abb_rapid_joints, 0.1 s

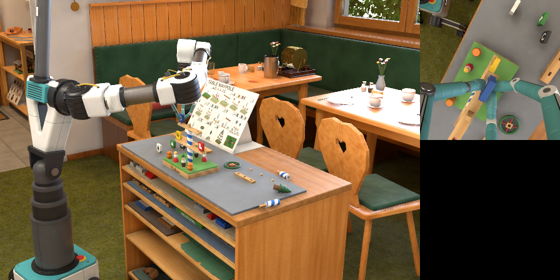R joints 114 57 -91 96 -76 102 -127, 522 -250 980, -5 5 -100, 97 -22 -6, 7, tips 0 -13 199, 7 6 198, -6 6 197. Torso joints 242. Base. Camera -987 -1862 1628, 68 66 -32, 69 -72 0
MoveAbsJ [113.9,57.1,-90.8,96.3,-76.3,101.8,-126.5], vmax, fine, tool0;
g_MoveTo 7.2;
Set_thumb [0.0,-13.1,198.9];
Set_index [6.5,5.9,197.9];
Set_middle [-5.5,5.8,197.3];
Set_torso [242.0];
Set_base [0.0,0.0,0.0];

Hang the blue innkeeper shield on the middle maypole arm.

MoveAbsJ [113.2,57.4,-90.9,96.8,-76.7,101.1,-126.4], vmax, fine, tool0;
g_MoveTo 0.0;
Set_thumb [0.0,-6.7,196.9];
Set_index [3.7,1.9,196.6];
Set_middle [-3.0,1.8,195.7];
Set_base [-0.1,0.1,0.0];
